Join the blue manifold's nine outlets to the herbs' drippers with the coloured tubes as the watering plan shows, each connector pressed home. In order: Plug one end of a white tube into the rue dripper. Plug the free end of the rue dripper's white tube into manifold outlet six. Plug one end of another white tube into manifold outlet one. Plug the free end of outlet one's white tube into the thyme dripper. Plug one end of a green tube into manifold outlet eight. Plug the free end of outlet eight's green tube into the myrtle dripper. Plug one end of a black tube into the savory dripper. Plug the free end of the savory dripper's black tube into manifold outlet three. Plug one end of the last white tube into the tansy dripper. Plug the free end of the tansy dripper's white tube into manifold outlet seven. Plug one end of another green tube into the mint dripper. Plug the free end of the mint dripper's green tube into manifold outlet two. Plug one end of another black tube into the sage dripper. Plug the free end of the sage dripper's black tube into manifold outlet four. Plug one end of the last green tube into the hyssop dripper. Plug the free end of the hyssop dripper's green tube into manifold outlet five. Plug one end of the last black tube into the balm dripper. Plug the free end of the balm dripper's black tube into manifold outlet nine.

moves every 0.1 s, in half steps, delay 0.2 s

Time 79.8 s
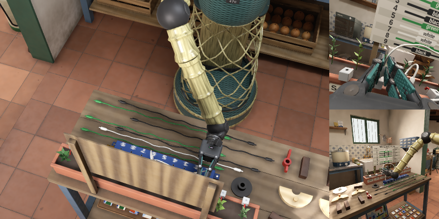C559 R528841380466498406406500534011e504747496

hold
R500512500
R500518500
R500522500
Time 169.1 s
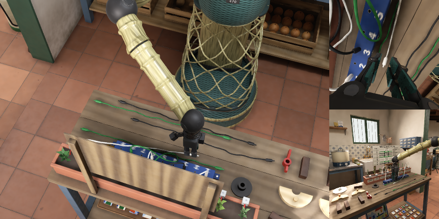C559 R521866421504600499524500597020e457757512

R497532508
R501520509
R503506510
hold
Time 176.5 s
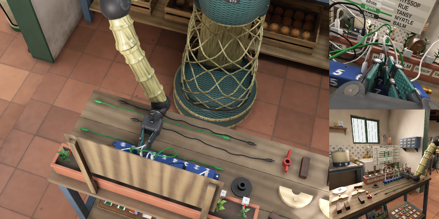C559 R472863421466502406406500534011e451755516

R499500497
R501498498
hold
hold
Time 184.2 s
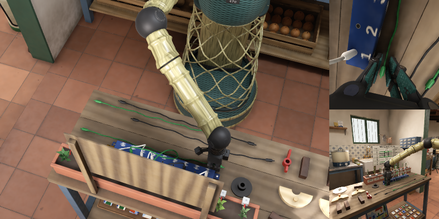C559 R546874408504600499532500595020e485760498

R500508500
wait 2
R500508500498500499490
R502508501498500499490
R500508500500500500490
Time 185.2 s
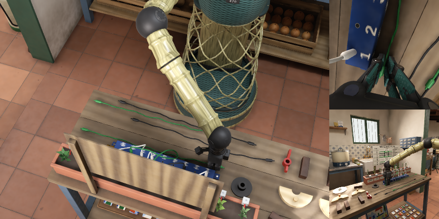C559 R546874409503600499532500595012e485760498

hold
R499494497500498500500
R499470497499496504500
R500450500498492512500
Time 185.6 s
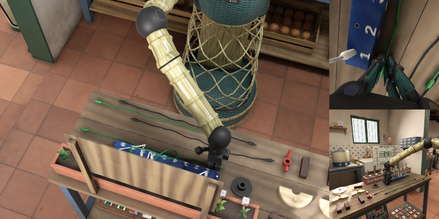C559 R546874409503600499532500595011e485760498

R501446503497488525500
R503456503497484531500
R505464504497482533500
R504466506497480533500
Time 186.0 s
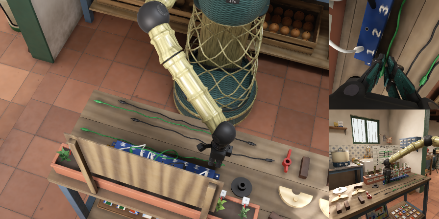C559 R546865409491600497525505597011e491750498

R508464507497480533500
R513464511497480533500
R519462513497478533500
R520462516497478533500
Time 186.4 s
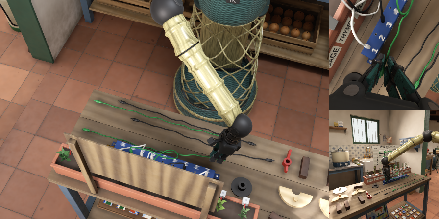C559 R547857410469595491508512599011e504740498

R524460517495478530500
R527458520496476528500
R528458521494476528500
R533460521494476528500
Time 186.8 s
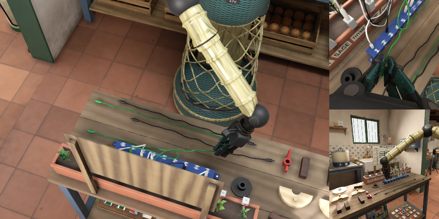C559 R552848413451585480487515598011e517729500

R538460518492474527500
R546464513492474527500
R554472509491474524500
R560480505491474524500e563494508
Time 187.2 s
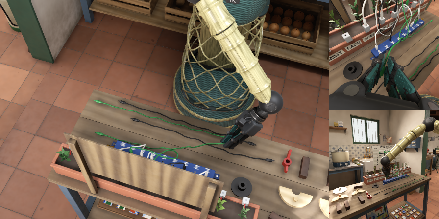C559 R559839417440572465465515592011e531720504

R564484500489474524500e540516495
R566490494487474523500e520532486
R567490491487472523500e515538482
R563490480485472522500e508544479
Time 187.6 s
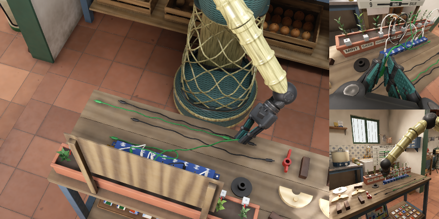C559 R571835418437559450447514584011e539720505

R550492463484472522500e497550478
R524496445484472520500e481554476
R498496431482472519500e462554475
R480498427480472520500e463544480
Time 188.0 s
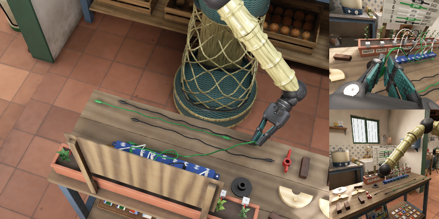C559 R585833412441541430427510567011e540733499

R474500426480472520500
R474500426480474520500
R472498424480474520500
R470500419483476517500e469542486
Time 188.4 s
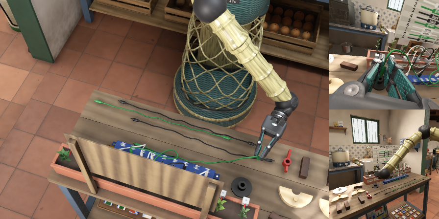C559 R582832396452521415414506550011e536740496

R465502410486480514500e459554483
R460508411490486509500e478550485
R469512421494494504500
R479516441497498501500
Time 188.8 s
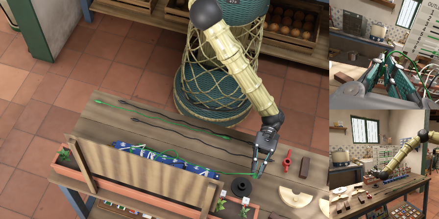C559 R575833377464506407407501536011e531750493

R484516462
R487512478
R491508488
R496504494
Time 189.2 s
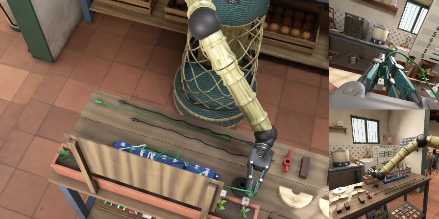C559 R572836366466504406406500534011e531756492

hold
hold
hold
R500500500
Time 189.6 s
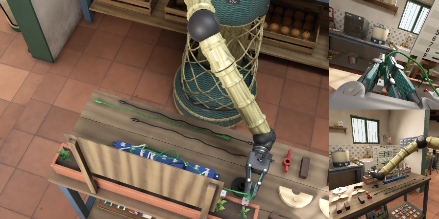C559 R570837364466504406406500534011e531758491

hold
hold
hold
hold
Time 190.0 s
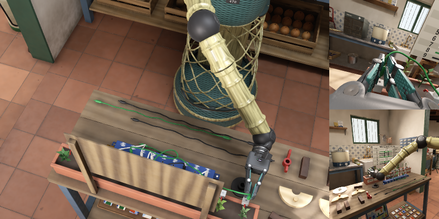C559 R570837364466504406406500534011e531758491

hold
hold
hold
R497504501
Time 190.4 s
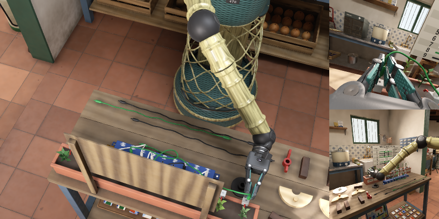C559 R570837364466504406406500534011e531758491

R495510502
R496512501
R498512499
R500514500
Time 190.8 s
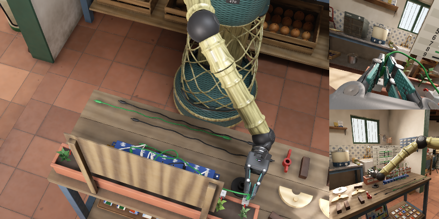C559 R570838365466504406406500534011e531759491

R502516501
R502510501
hold
hold
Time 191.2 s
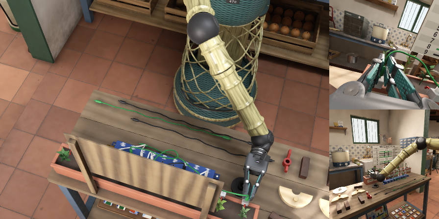C559 R569841365466503406406500534011e531762491

hold
R500510500
R500518500
R500522500
R502524501
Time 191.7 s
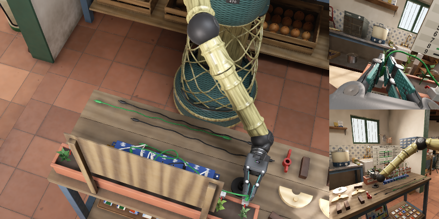C559 R569842365466503406406500534011e531763491

hold
R500514500
R500506500
R501502498
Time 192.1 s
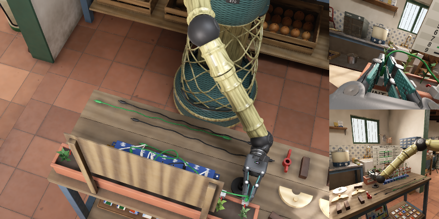C559 R570843365466502406406500534011e532764491

R500500500
hold
hold
R500500500500500500533
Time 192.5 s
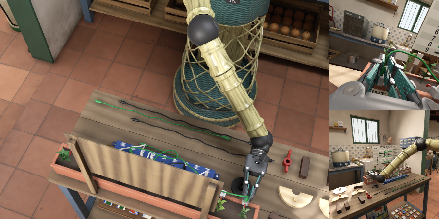C559 R569843365466503406406500534011e531763491

hold
hold
hold
hold
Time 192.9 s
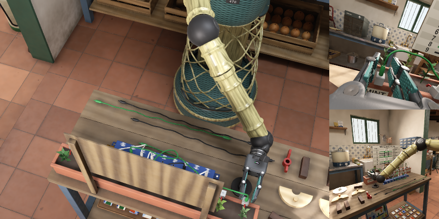C559 R570843365466503406406500534043e531763491

hold
R506500513
R513498535e503478503
R521496559502498501500e502462505
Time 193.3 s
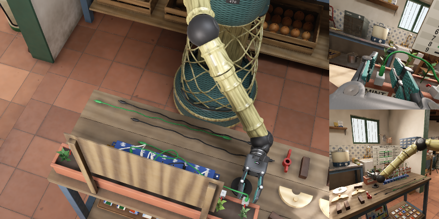C559 R570843366466504406406500534044e531763491

R531494577504496501500e497450509
R535496590509490503500e490442511
R536496594515480506500e483426517
R537494597519474505500e477420521
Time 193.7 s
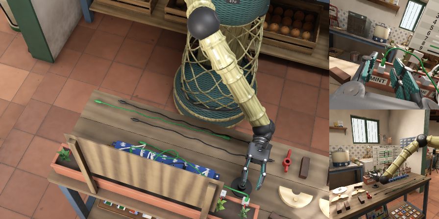C559 R576843382470507405405498530044e530752493

R536494599523474508500e477422523
R534492598522474510500e478424526
R530490598522472510500e479424528
R504490589522472510500e460424532
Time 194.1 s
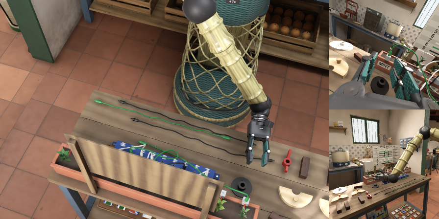C559 R584841404489521403401489509044e525735498

R461490571522474510500e436428536
R425494553524474511500e412430542
R407496538523472513500e402438545
R402496530522474515500e403444550
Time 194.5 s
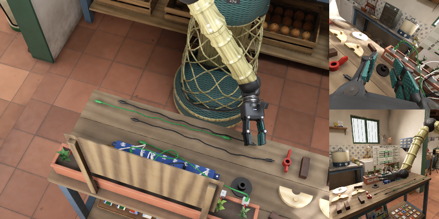C559 R580840419504534406402482490044e518723503

R400496529522476515500e408448554
R398496529524476515500e415448558
R397496531526476516500e422450561
R397496531526476516500e435452561
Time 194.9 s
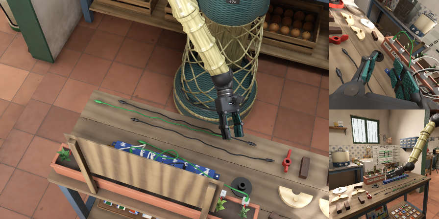C559 R555839426518552417410475465044e493708516

R398496529525478518500
R398496529525480518500
R397494531525480518500
R395494530527482519500
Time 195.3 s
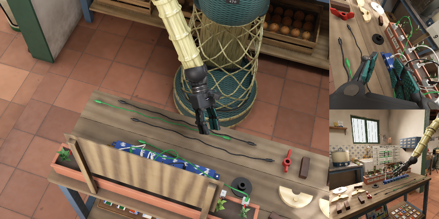C559 R533839433523569431421472446044e480699529

R395496530527484519500
R398496529528484521500
R398496529528484521500
R398494529529486519500e513478516
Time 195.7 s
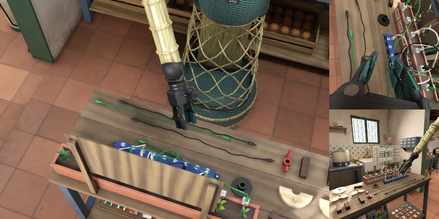C559 R510838440521584450433475430044e477692538

R395496530529486519500e512486509
R396502522531486520500e517496494
R403514509531488520500e522512474
R419532488531488520500e533534446
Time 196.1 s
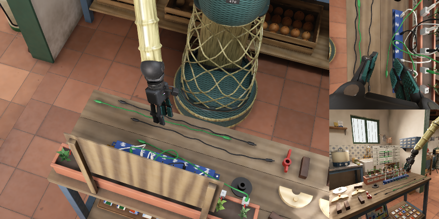C559 R488837446513595471444483419044e478689540

R442554460531488520500e544560416
R464568448527490519500
R479568452522492515500
R488556468516494510500
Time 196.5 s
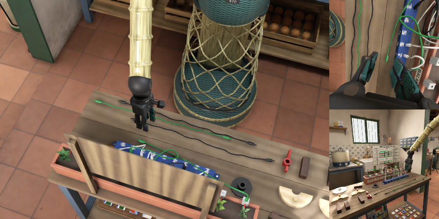C559 R474848440502600493453495412044e485701525

R494540483509498505500
R496526492503500503500
R499514496
R499506497
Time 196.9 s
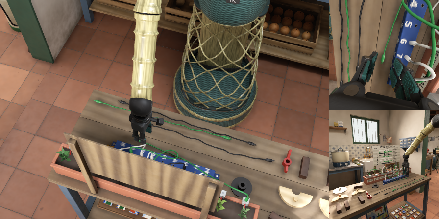C559 R472857435498600502456501410044e489710516

R500502500
hold
hold
hold
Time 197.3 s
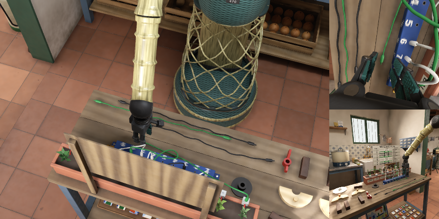C559 R472859435497600501456500410044e490712515

hold
R504516499502496501476
R510534502502494501500
R512546502500492500500
R510546502498492499500
R508540503e494526487
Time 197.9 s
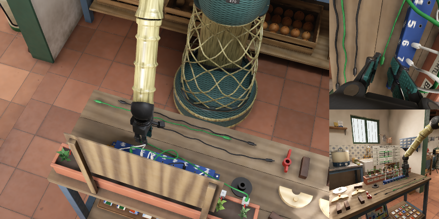C559 R474864435497600502459501409020e490716512

R504532501500496500500e495522490
R502526501e496518492
R503518499e498514493
R502510501e497508497
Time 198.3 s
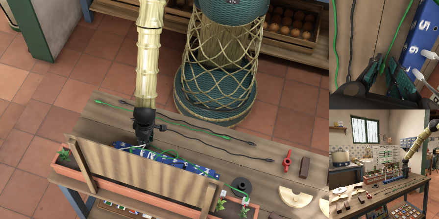C559 R475872435497600502462501407020e489721510

hold
hold
R500502500500500500490
R500502500500500500490
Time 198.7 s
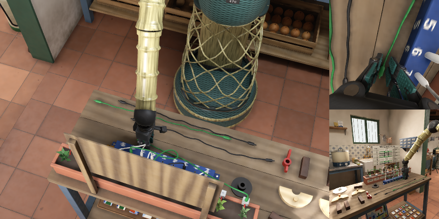C559 R475874435497600501462500407020e489722509

R502502501499500502490
R502500501499500502494
R502502501502500501494
R500502500500500500494
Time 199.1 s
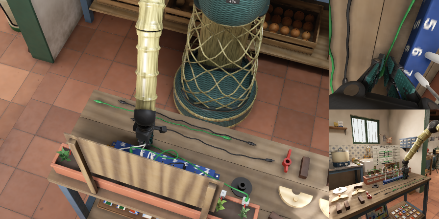C559 R475874435496600501462500407011e489722509

R500496500500500500500
R500476500500500500500
R504452501498502499500
R509436505489508494500
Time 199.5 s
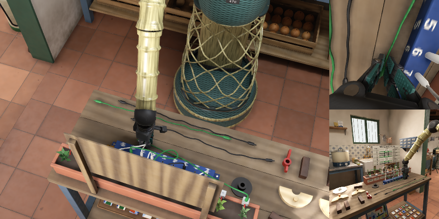C559 R475874435496600501462500407011e489722509

R516432510480516491500
R524444515474520488500
R531458520473520488500
R537466522473520488500
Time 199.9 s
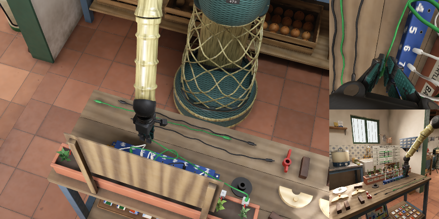C559 R477860437501600491454492411011e487707519

R540470523473520488500
R546476521473522486500
R550480516473520486500
R550484508473520488500
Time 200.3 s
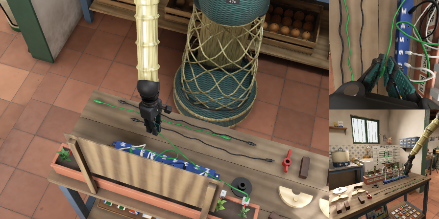C559 R486853442506595469440479423011e483697529

R552488502473520488500
R555490497471520487500
R554492492471520487500e488510498
R555494490473520486500e493516489
